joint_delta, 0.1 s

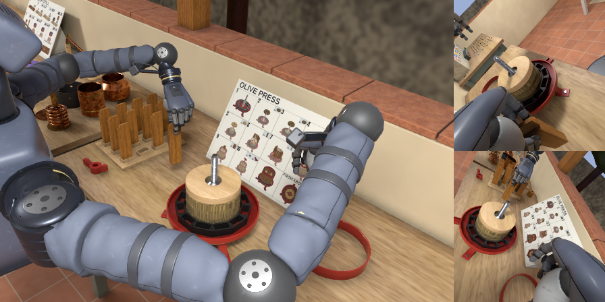R joints 95 61 -74 83 117 -85 -44, 540 -309 322, 0 0 -100, 34 94 0, 49, tips 15 3 125, 15 90 125, 6 44 75, -10 40 66, -22 39 60. L joints 78 50 -71 91 115 -81 -60, 511 190 202, 0 -1 -100, 16 99 -1, 7, tips 15 -29 124, 16 -56 126, 6 -44 64, -10 -41 57, -21 -40 52. Torso joints 622. Base. Camera 4 -737 833, 50 66 -56, 81 -58 4

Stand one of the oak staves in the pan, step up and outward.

R499501500500500501499500t500500500i500500500m500500500r500500500l501500499 L521392498459487486519493t501486496i502513495m500499499r499499499l500499499 B500500500
